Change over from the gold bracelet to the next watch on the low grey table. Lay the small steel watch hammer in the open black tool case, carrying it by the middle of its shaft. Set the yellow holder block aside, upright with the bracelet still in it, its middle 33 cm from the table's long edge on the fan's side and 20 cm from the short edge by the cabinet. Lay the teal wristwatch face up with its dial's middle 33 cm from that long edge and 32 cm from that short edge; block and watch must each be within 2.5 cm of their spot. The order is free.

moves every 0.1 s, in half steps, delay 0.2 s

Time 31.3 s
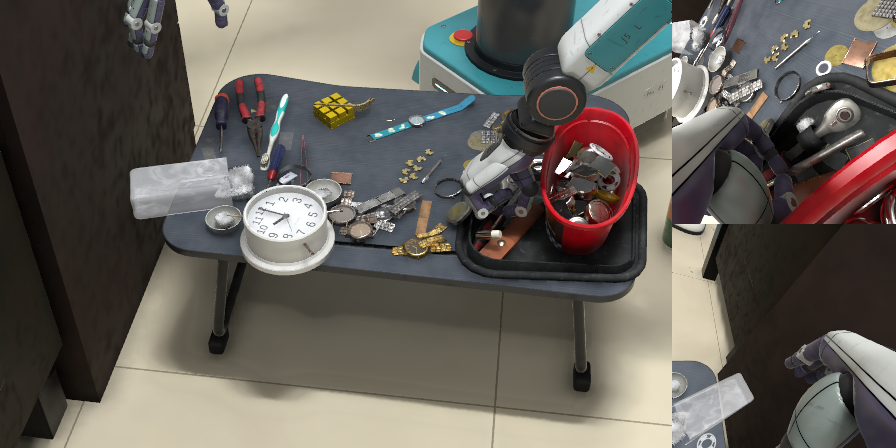C542 R440686549500600500419500442093t515490622i521603619m504605623r487605619l472601598e441590629 L543739513524594476590470469000t517459603i520446602m507467570r492471564l483469556e599620518

Lt500499500i500499500r500500501
Lt500501500r500500501
Lr500500499
Lt500501499i500499500r500500499
Lt500502499
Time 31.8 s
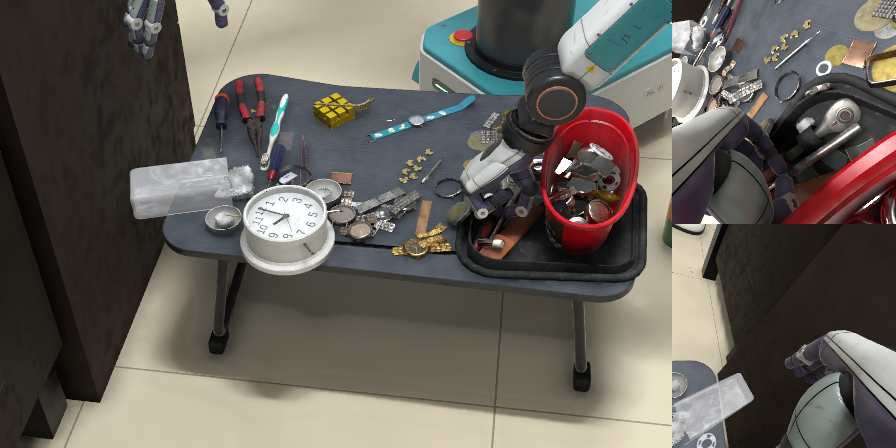C542 R439686549500600500419500442093t515490622i521603619m504605623r487605619l472601598e441590629 L542739513524594476590470469000t517461604i520445603m507467570r492471565l483469556e599620518

Lt500505501i499495501m500500501r500500501
Lt500505502i499494502m500498505r499499505l500500502
Lt500503501m500499510r499499506l500500508
L498500501m500498512l499499511
L496494502m500499507r500500506l499499507
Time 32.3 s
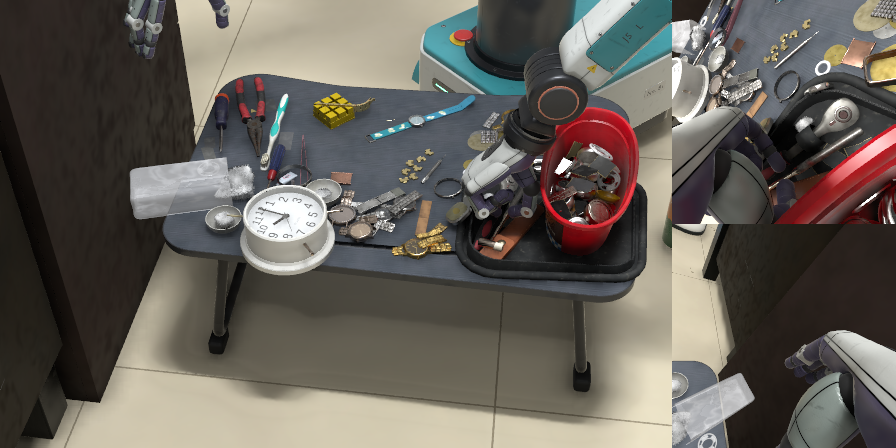C542 R440686549500600500419500442093t515490622i521603619m504605623r487605619l472601598e441590629 L543739513524594476590470469000t517465604i519439604m507466575r492471568l483469559e600620518

L496482502m500498504r500500505l500500503
L494470501m500499503r500499504l500499502
L486458503l500499502
R502498499 L477446503m499499503r499499503l500499504
L468438508
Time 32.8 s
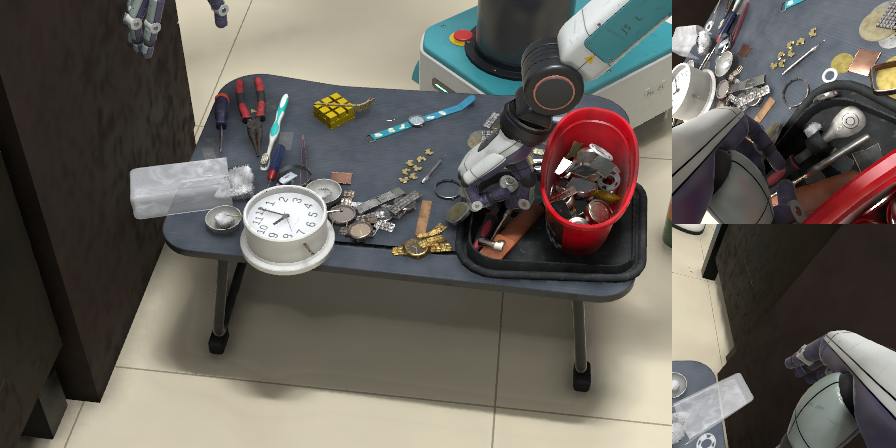C542 R439686549500600500419500442093t515490622i521603619m504605623r487605619l472601598e441590629 L541733513524594476590470469000t517465604i519439605m507465584r492470576l482468567e601617517

L467432510t500504500i499497500m500499502r500499501l500500502
L472428515t500507500i499494501l500500501
L477428516t500509501i499491501m500500501
L484430522t500510502i499490500
L490438521t499510503i499489500
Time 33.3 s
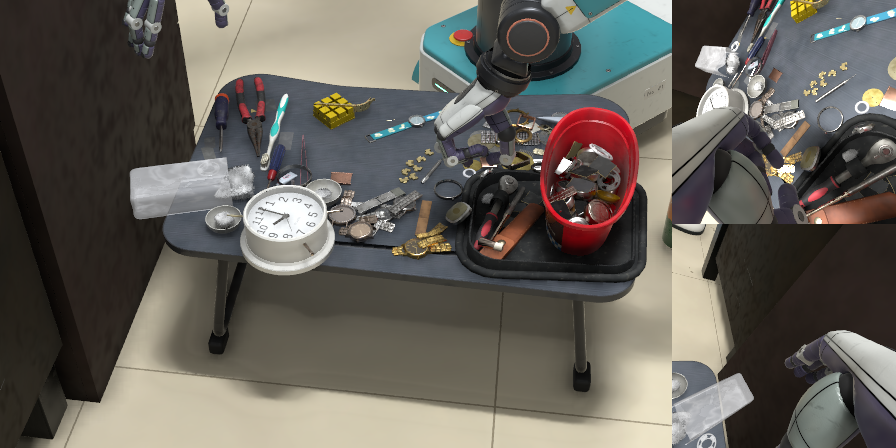C542 R440686549500600500419500442093t515490622i521603619m504605623r487605619l472601598e441590629 L533715517524594476590470469009t517472604i518433605m506463587r492468578l482468570e605609513

L494452514t498511503i498489503
L496470509t498511505i498489508
Lt498507505
R500500500 Lt499504504
R501500497 Lt500502502
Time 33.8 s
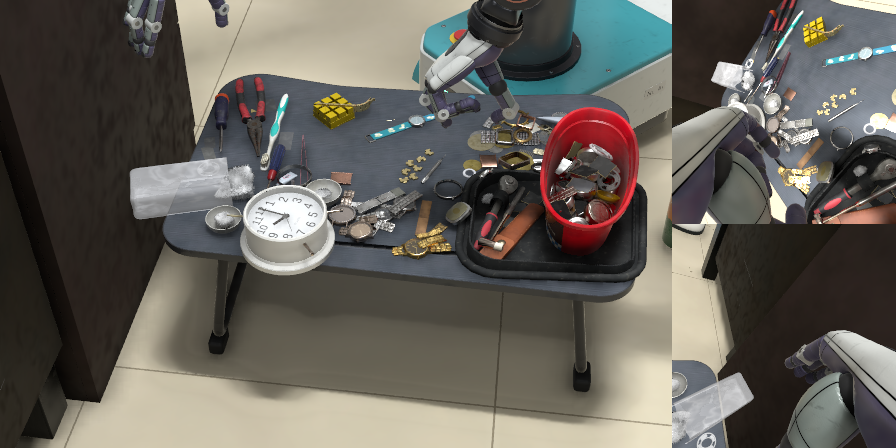C542 R440686550500600500418500442093t515490622i521603619m504605623r487605619l472601598e441590630 L531704521524594476590470469033t515488610i515416612m506464587r492468578l482468570e607604512

hold
Lt500501501
hold
hold
hold
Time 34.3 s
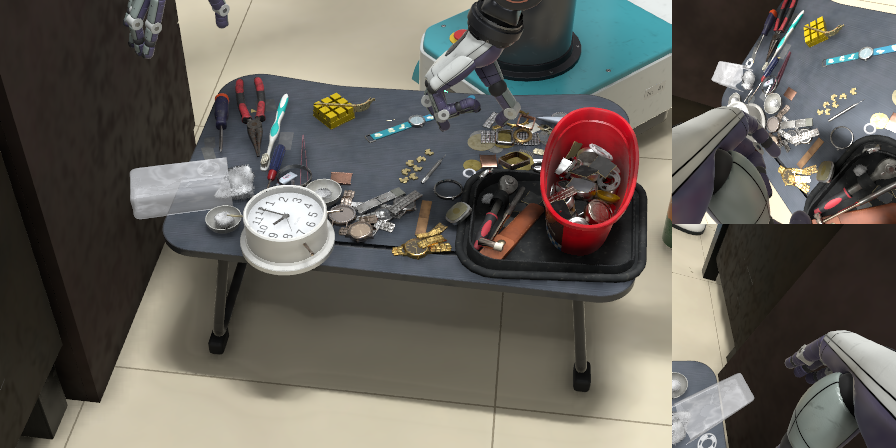C542 R440686549500600500419500442093t515490622i521603619m504605623r487605619l472601598e441590629 L531704520524594476590470469036t515490613i515415613m506464587r492468578l482468570e607604512

hold
hold
hold
hold
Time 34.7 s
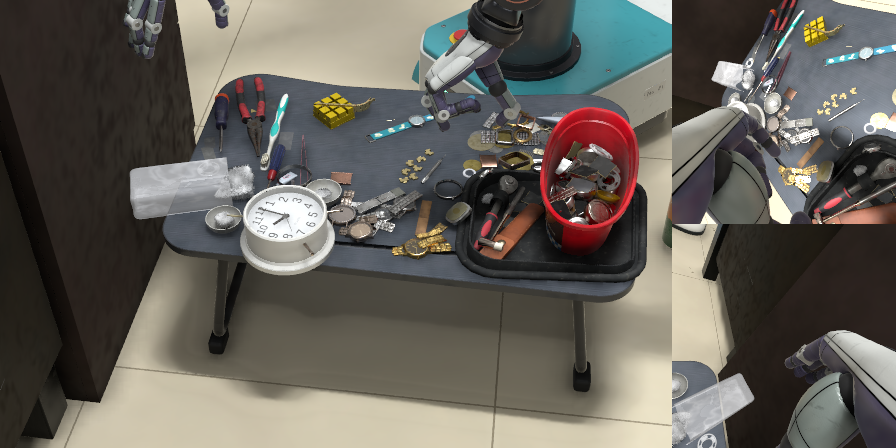C542 R440686549500600500419500442093t515490622i521603619m504605623r487605619l472601598e441590629 L531704520524594476590470469036t515490613i515415613m506464587r492468578l482468570e607604512

hold
hold
hold
hold
hold
hold
hold
R499498503 L501498502
R499500503
R499500503
L498498501
hold
R500498500
hold
hold
hold
hold
hold
hold
hold
hold
hold
hold
hold
R502500499
R504500498
hold
R500498500
hold
hold
hold
hold
hold
hold
hold
hold
hold
hold
hold
hold
R501498502
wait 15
R500500500
hold
hold
R501498497
hold
R500498500
hold
R499498503
hold
hold
hold
hold
hold
hold
hold
hold
L500498500
R500500500
R499500503 L498500501
hold
hold
hold
hold
R502498499
hold
hold
hold
hold
L500498500
hold
hold
R500498500 L500498500
hold
R502500499 L502500499
hold
hold
hold
R500498500
hold
R498498501
hold
hold
hold
hold
hold
hold
hold
L500498500
hold
R500500500 L500500500
R498500501 L498500501
hold
hold
L500498500
hold
hold
hold
hold
hold
hold
hold
hold
hold
R500500500 L502500499
R502500499
R502498499
hold
hold
hold
hold
hold
hold
hold
hold
hold
hold
hold
R499498503
hold
R500500500 L500500500
R500498500 L497498499
hold
R499500503
R501500502
hold
R502498499 L503500501
done
